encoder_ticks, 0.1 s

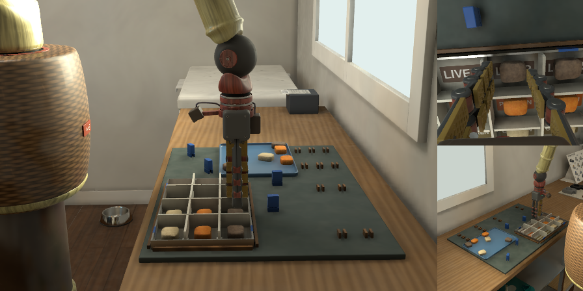R joints 21 37 41 79 -1 23 -21, 563 -204 72, 0 -1 -100, 1 -100 1, 45. Torso joints 423. Camera 583 -1284 487, -5 96 -28, 100 5 -2
2285,2473,2515,2942,2036,2305,1813,45,423

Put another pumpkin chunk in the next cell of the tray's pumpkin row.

2229,2458,2510,2949,2036,2320,1862,51,423
